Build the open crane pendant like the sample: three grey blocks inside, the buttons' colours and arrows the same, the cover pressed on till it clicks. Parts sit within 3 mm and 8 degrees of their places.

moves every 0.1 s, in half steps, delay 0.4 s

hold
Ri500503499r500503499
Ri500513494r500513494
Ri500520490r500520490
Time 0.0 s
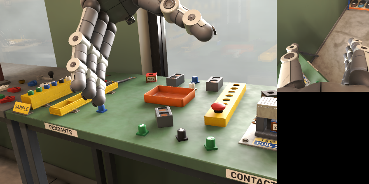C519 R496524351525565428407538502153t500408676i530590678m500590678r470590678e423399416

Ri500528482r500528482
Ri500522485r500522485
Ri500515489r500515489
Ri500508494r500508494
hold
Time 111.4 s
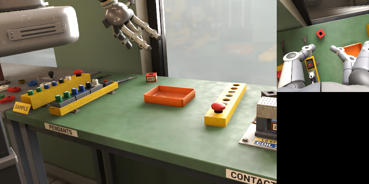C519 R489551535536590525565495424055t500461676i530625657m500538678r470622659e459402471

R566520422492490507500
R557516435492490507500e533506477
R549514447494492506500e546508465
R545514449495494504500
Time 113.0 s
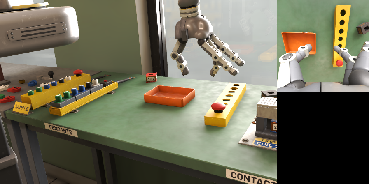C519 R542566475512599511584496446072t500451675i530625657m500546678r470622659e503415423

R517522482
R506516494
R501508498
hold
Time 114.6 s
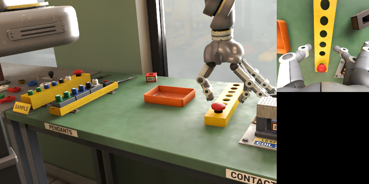C519 R556584460507600506588497452072t500451675i530625657m500546678r470622659e516434409

hold
hold
hold
Rt500508500m500492500r500502498
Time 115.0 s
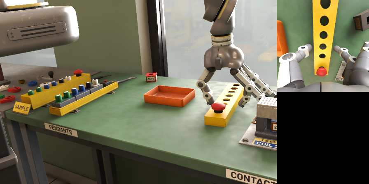C519 R557587460507600506588497452072t500451675i530625657m500546678r470622659e518437411

Rt500512500m500488500
Rt500512500m500488500
Rt500503500m500496500
Rt500512498i500497502m500482496r500501499
Rt500523494i500494505m500464488r500497502
Rt500531490i500493506m500455481r500494505
Ri500492506m500456482r500493506
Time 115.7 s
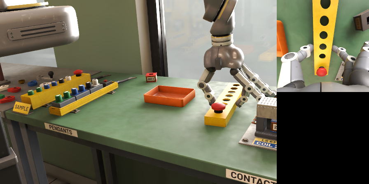C519 R557587460507600506588497452055t500459676i530625657m500538678r470621660e518437411

R499486502t500532490i500492506m500454481r500494504
R499464502i500492506r500495503
R495448502500494500500i500492505r500495503
R485440503500486500500i500492505r500493504e474458484
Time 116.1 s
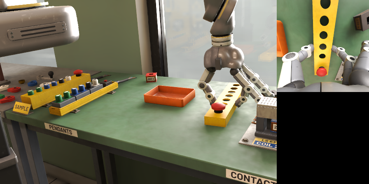C519 R557587460507600506588497452052t500461676i530620661m500536678r470616665e518437411

R477442510500476500500i500492505r500492504
R469454515500468500500i500492505r500493504
R464468517500464500500i500493504r500494503
R461476518499464502500r500494503
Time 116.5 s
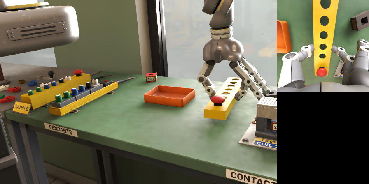C519 R556580460507600506588496454051t500462675i530611668m500536678r470609669e515432409

R457478521499464502500
R455482521500464500500
R455486521502464501500i500498501r500497501
R455486521501464503500
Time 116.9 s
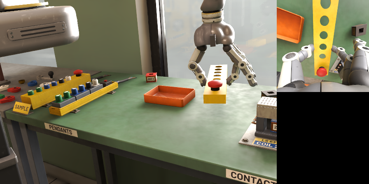C519 R549570463506600507597496475051t500462675i530601674m500536678r470601674e510425405

R455488521499464502500
R455490521500464500500
R452492522500464500500
R453492520500464500500
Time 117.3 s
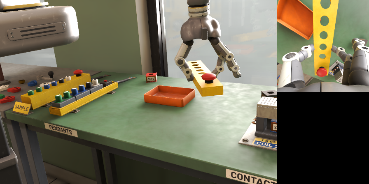C519 R540566468504600509600496503051t500462675i530599675m500536678r470596676e508423403

R453494520499464502500
R454494523501464503500
R454496523502464501500
R453496520500464500500
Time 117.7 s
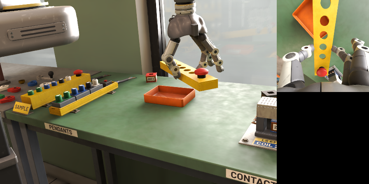C519 R529563473501600509595496531051t500462675i530598676m500536678r470594676e507422403

R452496522500464500500
R453496525499464502500
R452496522499464502500
R452496522500466500500
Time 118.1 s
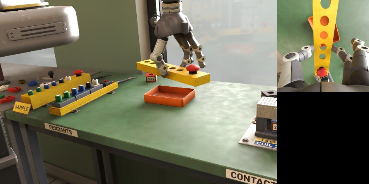C519 R519562478498600509582496557051t500462675i530597676m500536678r470594676e508423403

R453498520500466500500
R454498523502464501500
R454498523502464501500
R452498522500464500500
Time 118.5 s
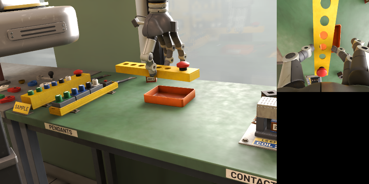C519 R508561483495600508563497578051t500462675i530597676m500536678r470594676e510424406

R452498522500464500500
R454498523499464502500
R454500523499464502500
R452500522500464500500
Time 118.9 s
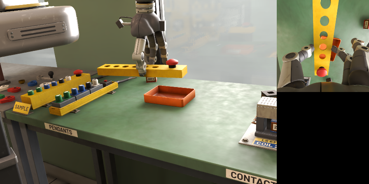C519 R497561488493600507539496592051t500462675i530597676m500536678r470594676e511426410

R452500522500464500500
R452498522500464500500
R454500523500464500500
R454500523500464500500
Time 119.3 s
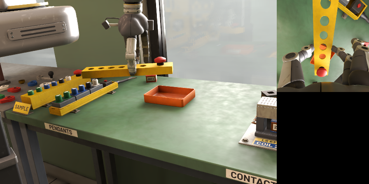C519 R487561493491600504511497599051t500462675i530597676m500536678r470594676e514429417

R452500522500464500500
R452500522500464500500
R452500522502464501500
R452502522502464501500
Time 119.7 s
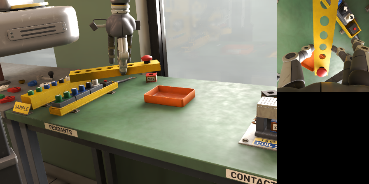C519 R476561498491600502482497598051t500462675i530597676m500536678r470594676e515431426

R453502520500464500500
R454502523500464500500
R454504523500464500500
R452504522500464500500
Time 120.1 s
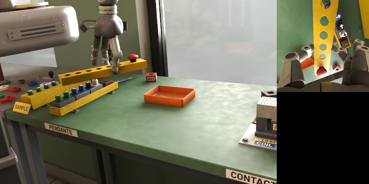C519 R465561503491600499455496589051t500462675i530597676m500536678r470594676e515435436

R452506522500468500500e490528553
R452510522500472500500
R463514519500482500500
R479520509500492500500
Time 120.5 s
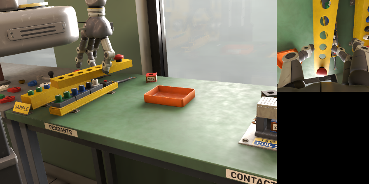C519 R455562508492600497432497573051t500462675i530597676m500536678r470594676e514439448

R493520501
R500514500
R500506500
R498502499
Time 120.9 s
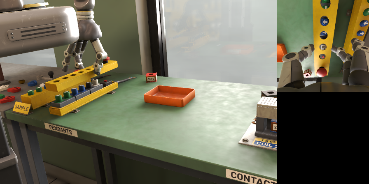C519 R445565513493600495418497557051t500462675i530597676m500536678r470594676e512444459

hold
R500500500
hold
hold
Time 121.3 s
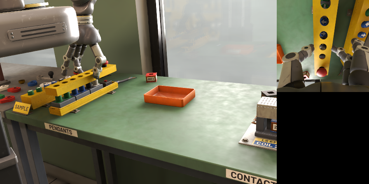C519 R444568513493600495417497556051t500462675i530597676m500536678r470594676e512447462

hold
R500510500
R502522501499500502500
R502528501
R501528498
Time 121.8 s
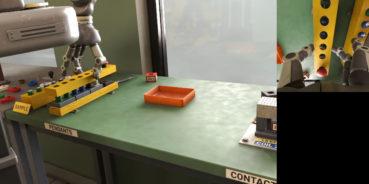C519 R444568513493600495417497556051t500462675i530597676m500536678r470594676e512447462

R498522499
R498516499
R500512500
R500510500
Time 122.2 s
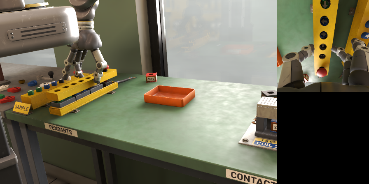C519 R444573513492600494417497556051t500462675i530597676m500536678r470594676e512451463

R501506498
hold
hold
hold
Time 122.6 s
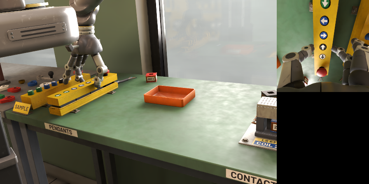C519 R444577513492600494417497556051t500462675i530597676m500536678r470594676e512454464

R500506500
R500514500
R500518500
R500516500e498518508
R500520500e502520505
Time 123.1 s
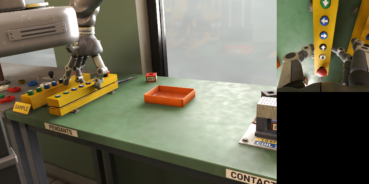C519 R444578513492600494417497556051t500462675i530597676m500536678r470594676e513454465

R500526500e501524507
R502532501e500526509
R502536501e500530509
R502536501e501530507
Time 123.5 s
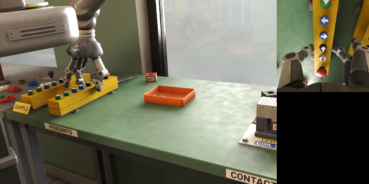C519 R444580513492600494417497556051t500462675i530597676m500536677r470594676e513456466

R502534501e502526505
R500502504500500500500
hold
R501506503
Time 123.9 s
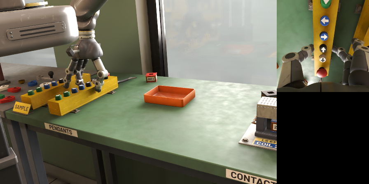C519 R444581513493600494417497556051t500462675i530597676m500536676r470594676e513457466

hold
hold
R501504503
R502502501
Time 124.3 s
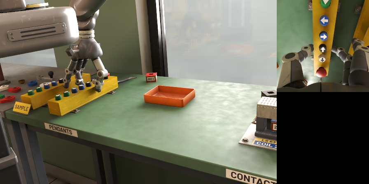C519 R444581513493600494417497556051t500461675i530597676m500535676r470594676e512456466

R502500501
hold
R500496500
R500494500
R500494500
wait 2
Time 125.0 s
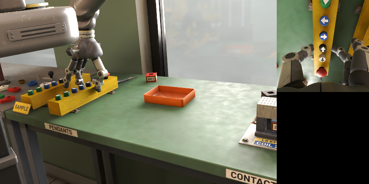C519 R444581513493600494417497556051t500461675i530597676m500535677r470594676e512456466

R500498500t500518495m500473492
R500500500502500501500t500502500m500497500
R502500501503500504500t500499500m500501500
R503500499503500506500t500498500m500502500
R503502499505500507500t500497500m500503500
R503496499505500507500t500494500i500506497m500506500r500507497
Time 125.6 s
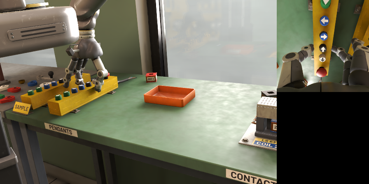C519 R444580513492600495417496556052t500461676i530597676m500536677r470594676e513456466

R501478498503500506500t500494500i500516491m500507500r500518490e512498473
R502456496501502503500t500496500i500521487m500505500r500520489e508476472
R512434490500506500500i500517488r500518488e502450462
R524420481500512500500i500511491r500514489e501432442
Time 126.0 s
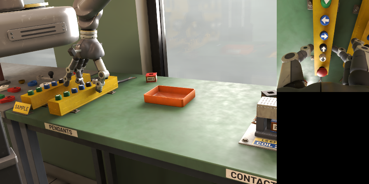C519 R444580513487599498418491556058t500458676i530598676m500539678r470594676e515457461

R541420465499522502500i500509492r500510492e504430416
R557428456497530501500i500509492r500507494e511450393
R560438455498532499500e515474386
R555446459500530500500i500505496e505476396
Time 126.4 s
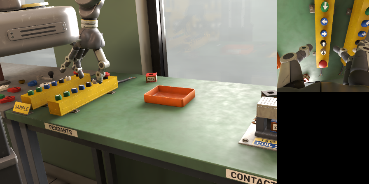C519 R446569512486599500420488558068t500454676i530616664m500544678r470615665e517452454

R542460468497522501500i500504496r500501499e502486420
R527474478497514501500i500502498e507510445
R514488491498508499500e508514472
Re501502494
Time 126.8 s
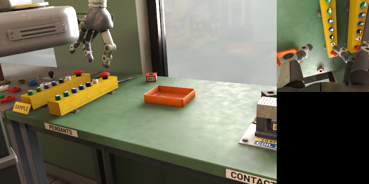C519 R459552502486599504436488576068t500454676i530623659m500545678r470624657e519439426

R500500500
R500500500
hold
hold
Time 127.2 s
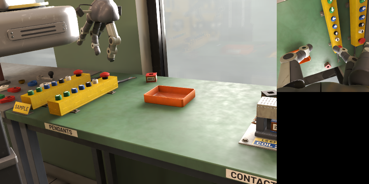C519 R463548499486599504442488581068t500454676i530625657m500545678r470624657e520440419

hold
hold
hold
hold
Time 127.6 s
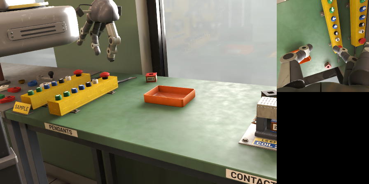C519 R463548499486599504442489581068t500454676i530625657m500545678r470624657e520440419

hold
hold
hold
hold
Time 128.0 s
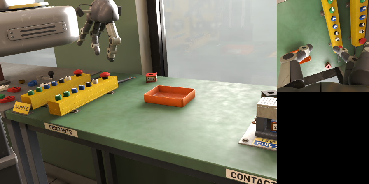C519 R463548499486599504442489581068t500454676i530625657m500545678r470624657e520440419

hold
hold
hold
hold
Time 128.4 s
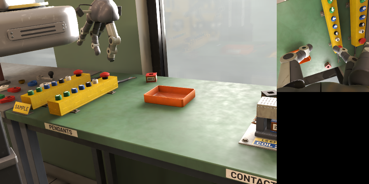C519 R463548499486599504442489581068t500454676i530625657m500545678r470624657e520440419

done
